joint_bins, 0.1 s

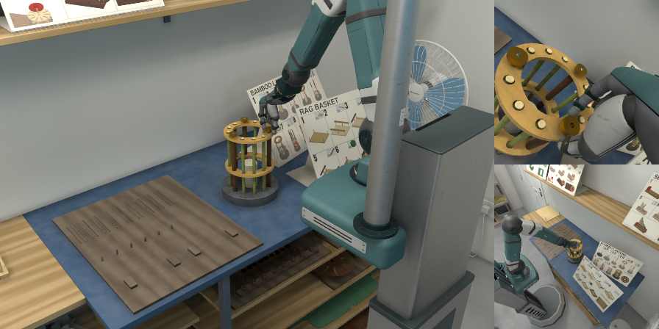R joints 11 15 131 -3 0, 522 -70 1098, 0 0 -100, 98 -19 0, 17, tips 13 25 125, 20 69 126, 7 45 69. Torso joints 778. Base. Camera -541 906 1764, 67 -56 -48, -65 -76 -2

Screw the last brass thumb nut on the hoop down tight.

128 128 128 128 128 18 127 130 128 129 126 128 128 128 128 128 128 128 128
